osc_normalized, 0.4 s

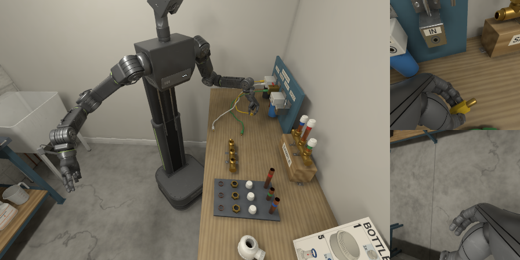R 305 -652 1116, 94 -10 -32, -34 -34 -88, 33, tips 13 16 104, 20 62 105, 6 62 105, -8 34 56, -18 33 50. L 372 396 977, 14 -55 -82, -54 -74 40, 12, tips 12 -28 103, 21 -52 105, 7 -54 105, -9 -36 47, -19 -35 43. Base. Camera 922 -495 1723, -60 45 -66, 63 77 -5

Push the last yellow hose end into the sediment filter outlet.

[-0.001, 0.002, 0.001, 0.000, 0.000, 0.000, 0.17, 0.000, 0.000, 0.000, 0.000, 0.000, 0.000, 0.000, 0.000, 0.000, 0.000, 0.000, 0.000, 0.000, 0.000, 0.000, -0.051, 0.144, 0.163, -0.189, 0.110, 0.480, 1.00, 0.008, 0.001, -0.005, 0.000, 0.000, 0.000, 0.000, 0.000, 0.000, 0.000, 0.000, 0.000, 0.000, 0.000, 0.000, 0.000, 0.000, 0.000]
